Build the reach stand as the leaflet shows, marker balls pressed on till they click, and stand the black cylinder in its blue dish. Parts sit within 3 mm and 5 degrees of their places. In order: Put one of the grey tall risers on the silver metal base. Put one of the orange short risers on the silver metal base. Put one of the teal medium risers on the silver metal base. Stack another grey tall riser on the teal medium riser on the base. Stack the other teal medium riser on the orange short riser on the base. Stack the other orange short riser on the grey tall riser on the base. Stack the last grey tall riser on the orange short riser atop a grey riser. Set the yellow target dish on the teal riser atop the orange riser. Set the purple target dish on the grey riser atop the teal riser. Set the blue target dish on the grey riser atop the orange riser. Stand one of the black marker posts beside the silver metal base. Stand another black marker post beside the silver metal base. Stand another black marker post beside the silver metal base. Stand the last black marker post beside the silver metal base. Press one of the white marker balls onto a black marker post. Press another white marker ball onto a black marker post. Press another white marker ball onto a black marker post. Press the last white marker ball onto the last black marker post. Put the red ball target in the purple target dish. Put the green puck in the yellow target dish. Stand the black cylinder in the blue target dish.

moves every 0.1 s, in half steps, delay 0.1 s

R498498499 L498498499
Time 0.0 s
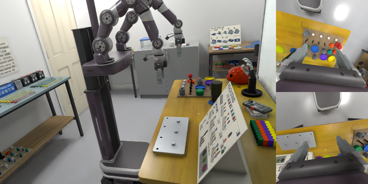C522 R523600530499600500526500597094e494478534 L573583623499600500527500596094e523478627

B503497496
B511490485
B520482470
B529473457
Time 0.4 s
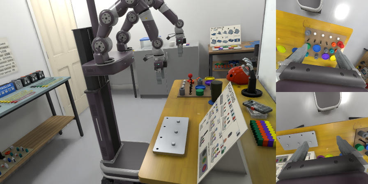C522 R523599525499600499529501596094e494478530 L576583617499600500530501596094e525478623

B536465447
B541461440
B543459437
B542459437
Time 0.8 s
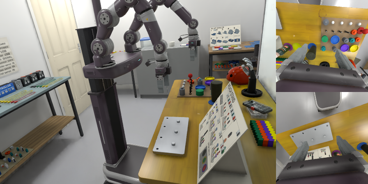C522 R522600490499600500545500589094e495478504 L590584571499600501545500589094e539478591

B539462442
B534467450
B527475460
B518484474
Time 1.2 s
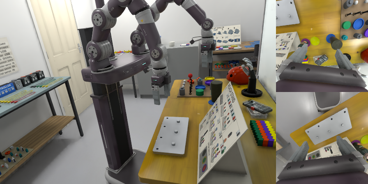C522 R515600458499600501559500580094e490478475 L595583526499600501560500580094e549478553

B508493489
hold
hold
hold
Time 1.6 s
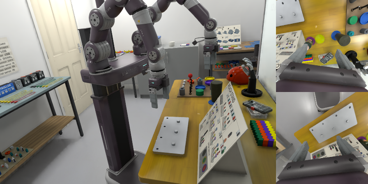C522 R512599453499600500562500579094e487478468 L595583519499600501562500578094e551477542

hold
hold
hold
hold
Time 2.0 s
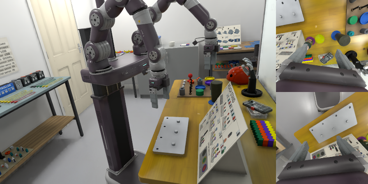C522 R513600452499600501562500578094e488478467 L596584518499600501562500578094e551478542

hold
hold
R477500494500506500500 L491510516500502500500
R452500487500514500500 L487524534500504500500
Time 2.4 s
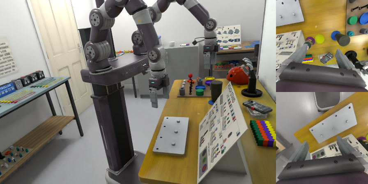C522 R512599452499600500562500578094e488478467 L596584519499600500563500578094e551478542

R424498481500522500500 L479536554500508500500
R406498474500528500500 L472548573501510498500
R396500471500530500500 L468552578501510498500
R394500471498530501500 L467554580500510500500
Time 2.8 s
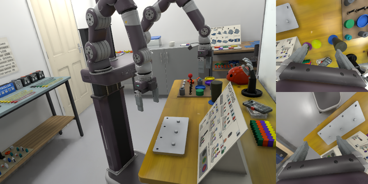C522 R495599447500600501575499566094e480476463 L591593532499600500567500574094e553478546

R394500471498530501500 L469556581500512500500
R394498471499530502500 L469556581501512498500
R392498470499532502500 L469554581502510499500
R392500470499532502500 L469554581502510499500
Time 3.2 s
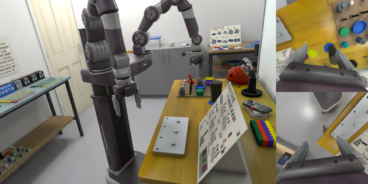C522 R472599441500600501589499546094e466474456 L584606550499600500573501568094e558483555

R392500472499530502500 L469556581501510498500
R392498472499530502500 L469556583500510500500
R392498470499532504500 L469554583502512501500
R392500470499530504500 L469556581502512499500
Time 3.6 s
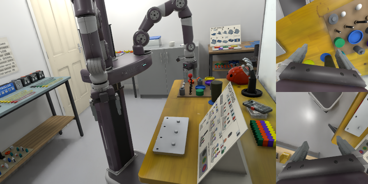C522 R449599434501600501597499524094e449474450 L577619568499600500579501562094e565491566

R399500474499528502500 L471556581501510498500
R411498477499526502500 L472552579501510498500
R432498483499518504500e473504499 L476546570502510499500e506544568
R455498490499512504500e477502500 L480536557502508501500
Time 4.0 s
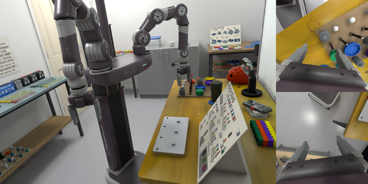C522 R430600429501600501600499504094e434475448 L571631585500600499584500555094e568502583

R479498494e490500499 L488526536
Re498500499 L494516521502502499500
hold
L499500502
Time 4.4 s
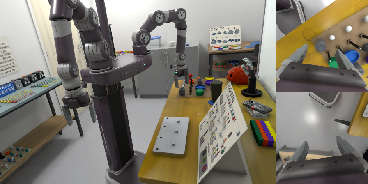C522 R426599428500600500600500500094e431475448 L568636592500600500585500552094e568509592

L500498500500500500500
hold
hold
L498514493500500500464
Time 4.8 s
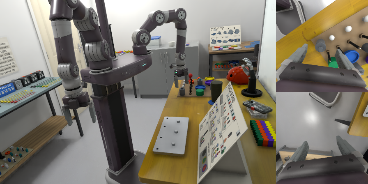C522 R426599428500600500600500500094e431475448 L568636592500600500585500552094e568509592

L497532487
L499542489
L499544498
L498536499
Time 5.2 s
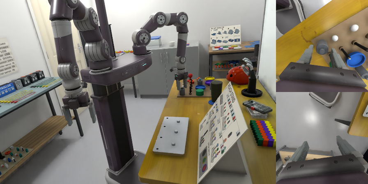C522 R426599428500600500600500500094e431475448 L568644590500600500585500552058e570515591

L500522500
L500510500
hold
hold
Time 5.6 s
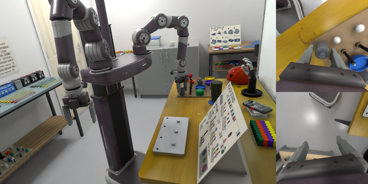C522 R426599428500600500600500500094e431475448 L568648590500600500585500552058e572521591

L498498501
L498498501500500500460
L500498500500500500460
L500500500500500500460
L500500500500500500490
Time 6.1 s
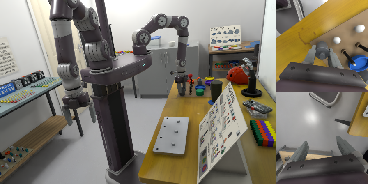C522 R426599428500600500600500500094e431475448 L568648590500600500585500552041e571521591

L498496499500500500490
L496480493500500500490
L493464479500498500500
L487470451500490500500
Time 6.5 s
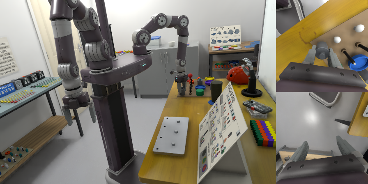C522 R426599428500600500600500500094e431475448 L568646589500600500585500552040e571519590

L478484423498482499500
R498500499 L472488405498480499500
L470490398498480499500
L469490396498478499500
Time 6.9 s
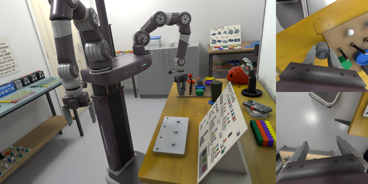C522 R426599428500600500600500500094e431475448 L563642574500600501579499561040e573515574

L467490393496478501500
L467490393496480501500
L467490395496480501500
L467490395496478501500
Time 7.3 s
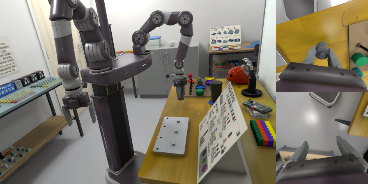C522 R426599428500600500600500500094e431475448 L557640551500600501568499573040e568513546

L469490394496478501500
L469488394498480501500
L469488396498480501500
L469490396496478501500
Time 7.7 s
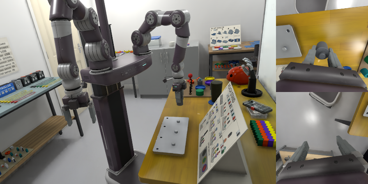C522 R426600427500600500600500500094e431475448 L550637528501600501555499584040e555510523

L468490398498478501500
L470488396498478501500
L472490399498480501500
L479500419498484501500
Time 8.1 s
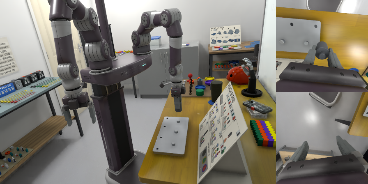C522 R425600427500600500600500500094e431475448 L543635504501600501540499592040e540508509

L487508440498490499500
L494514463498494499500
L496516484
L497510495
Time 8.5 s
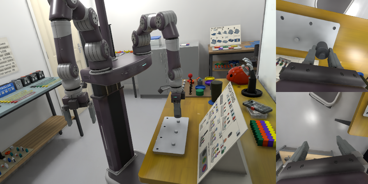C522 R425600427500600500600500500094e431475448 L539637491500600500532500595040e534511502

hold
hold
hold
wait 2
L501496504
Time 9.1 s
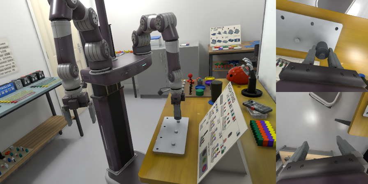C522 R425600427500600500600500500094e431475448 L539639490500600500532500595040e533512502

hold
hold
hold
L503512505
L505524505
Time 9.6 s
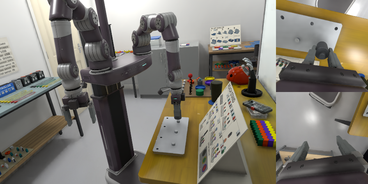C522 R425600427500600500600500500094e431475448 L539639490500600500532500595040e533512502

L503524505
L501518504
L499516504
L501518504
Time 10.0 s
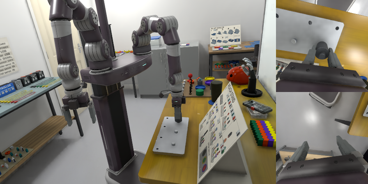C522 R425600427500600500600500500094e431475448 L539643491500600500532500595040e534517501

hold
hold
L501500504500500500518
hold
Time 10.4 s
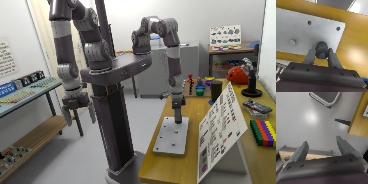C522 R425600427500600500600500500094e431475448 L539646491500600500532500595040e535519501

hold
hold
hold
hold
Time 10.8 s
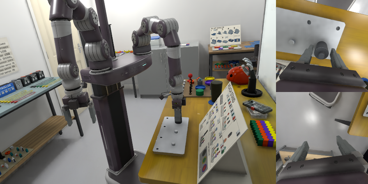C522 R426600427500600500600500500094e431475448 L540646491500600500531500595058e535519501

hold
L499478502
L501452504
L504426516
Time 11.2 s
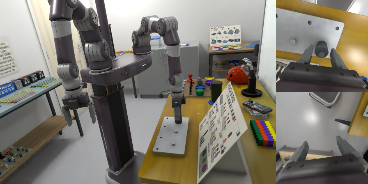C522 R426600427500600500600500500094e431475448 L540643491500600500532500595058e535517501

L509412529
L519420551
L528436572500502500500
Re501500498 L532460579500510500500e527460559
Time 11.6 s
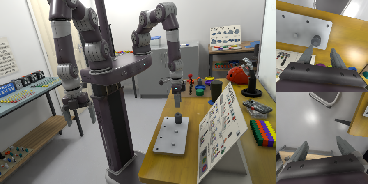C522 R425600427500600500600500500094e431475448 L543625499500600499532500595058e536501508

Re501500496 L532482579502518501500e532482559
L535496584502522501500e544494550
Re497498495 L537502591502520501500e561500550
L542506597502518501500e560504560
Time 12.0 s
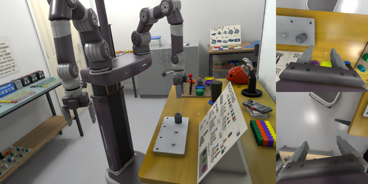C522 R425599427500600500600500500094e431475448 L549622517500600499544501590058e544495520

L543508599502516499500e558508574
L540508602501516498500e555508579
L540506604502516499500e553508587
L540506602502514499500e545508591
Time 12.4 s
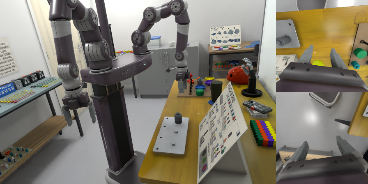C522 R426600428500600500600500500094e431475448 L559623538500600499555501583058e557496537

L541508600502514499500e536508595
L539508600502516499500e528508595
L538506602502516499500e521508595
L540506602502516499500e515508589
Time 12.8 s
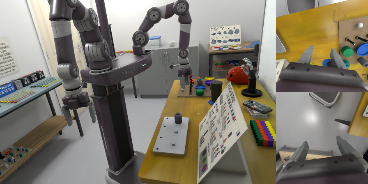C522 R426599428500600500600500500094e431475448 L567625560499600499565501576058e566497558

L541506600502514499500e509510588
L541508599502514499500e504510584
Re500500500 L541506599502516499500e489514576
Re501500498 L541506600500516500500e484516572
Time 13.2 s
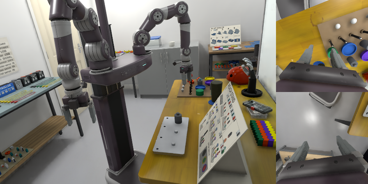C522 R426599428500600500600500500094e431475448 L576627582500600500573500568058e568499579

L542504603500514500500
L540504602502514499500
L538506602502516499500
L540506602502516499500
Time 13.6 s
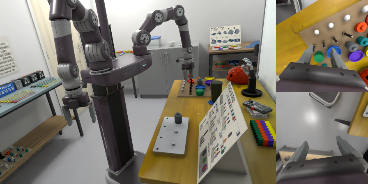C522 R426599428500600500600500500094e431475448 L585628604500600499581501559058e566503594

L541506600502516499500
L538506594502518499500
L534506588502518499500
L532516586502514499500
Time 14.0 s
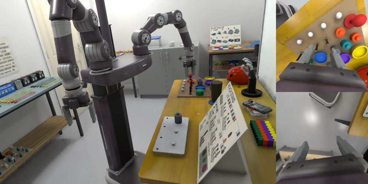C522 R426599428500600500600500500094e431475448 L594630625500600499588501548058e564511606

L533526582502508499500
L529536568
L521542553
L511534534
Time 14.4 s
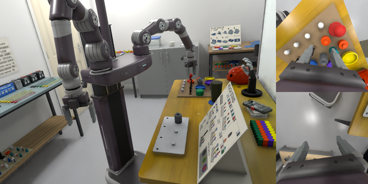C522 R426599428500600500600500500094e431475448 L600637641500600499590501543058e564524614

L505522518
L502510507
hold
hold
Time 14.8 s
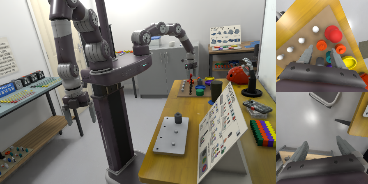C522 R426599428500600500600500500094e431475448 L602641644500600500590500543058e564532616

hold
hold
hold
L499498498
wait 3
L499514496
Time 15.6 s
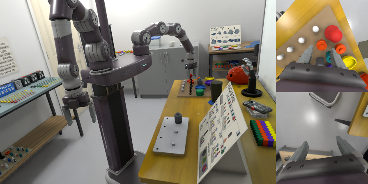C522 R426599428500600500600500500094e431475448 L602641644500600500590500543058e564532616

L500532494
L499542496
L499544498
L499534498500500500500
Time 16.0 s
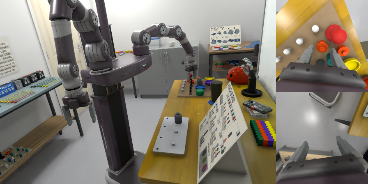C522 R426599428500600500600500500094e431475448 L602647643500600500590500543058e564538616

L500520500
L498508499
hold
hold
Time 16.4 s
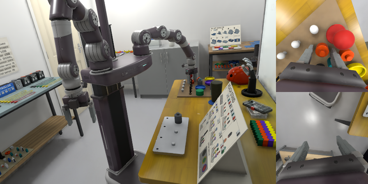C522 R426599428500600500600500500094e431475448 L602653643500600500590500543058e564544615

hold
L500498500500500500460
L500498500500500500460
L498498499500500500460
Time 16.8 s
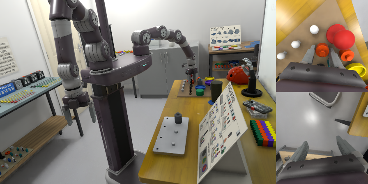C522 R426599428500600500600500500094e431475448 L602653643500600500590500543041e564544615

L498498499500500500490
L498494499500500500490
L499476498500500500490
L499452496
L495424488
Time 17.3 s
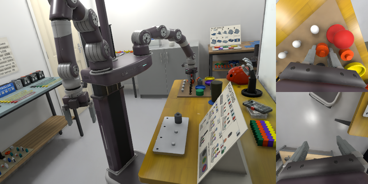C522 R426599428500600500600500500094e431475448 L602651643500600500590500543041e564541615

L487408473
L477412448
L470428429
L468454421498492501500
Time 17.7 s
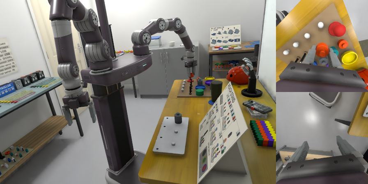C522 R426599428500600500600500500094e431475448 L599633637501600501590499543041e564520612

L467476416498484501500
L466490412498482501500
L462498406498482501500
L459502401499484502500
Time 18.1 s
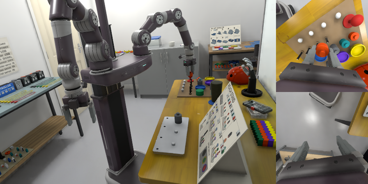C522 R426599428500600500600500500094e431475448 L592627619500600500586499552041e564507603

L459500400500486500500
L458500397498488499500
L458500397498488501500
L458502397498486501500
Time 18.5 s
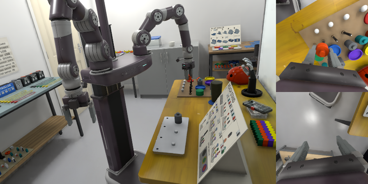C522 R426599428500600500600500500094e431475448 L583627597501600501579499561041e565502590

Re498500499 L460502398498486499500e514492427
L458500397498486499500e512494420
Re498500499 L460500398499486502500e506498410
L462500398498488501500e496500408
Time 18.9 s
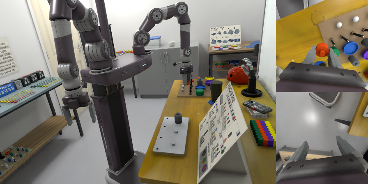C522 R426599428500600500600500500094e431475448 L574627575500600501572499569041e568500574

L458500397498488501500e489502404
L457500399498486499500e482502400
L459502400496486499500e474504399
L457502399496488501500e464504403
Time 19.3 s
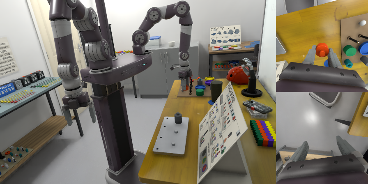C522 R426599428500600500600500500094e431475447 L565627552500600501564499576041e565500551

L457500399498488501500e456502405
L457500399498486501500e448500409
L457500399498486501500e444502418
L459500400498488501500e442502426
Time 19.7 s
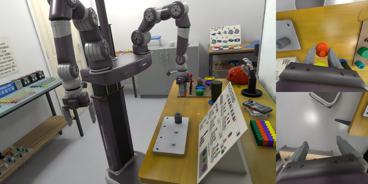C522 R426600428500600500600500500094e431475447 L556628529501600501556499583041e555500529

L460500398496488501500e439502434
L460500398496488501500
Re501500498 L462498398498486501500e438508454
L462496398499486502500e439508458
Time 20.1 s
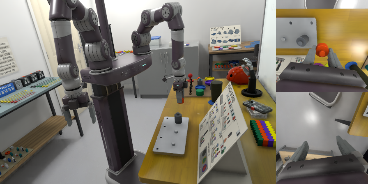C522 R425600427500600500600500500094e431475448 L547628507500600500548500588041e542501514

Re501500498 L460496398500486500500e440514461
L461500408498484499500
L465504418498482501500
L467522418498488501500
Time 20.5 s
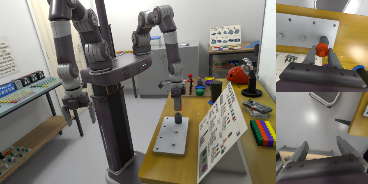C522 R425600427500600500600500500094e431475448 L539628486501600501537499593041e530504505

L467540418
L472552434
L481556455
L490544476
